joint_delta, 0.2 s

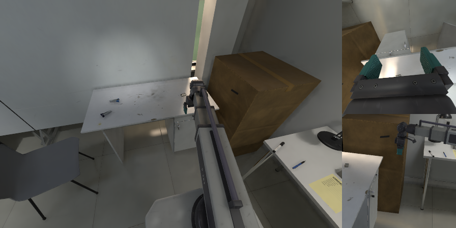R joints 13 89 89 0 -90 -13, 613 -130 994, 0 0 -100, 0 100 0, 94. Torso joints 707. Camera 34 152 1590, 68 -16 -71, -22 -97 0

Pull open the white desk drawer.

T482
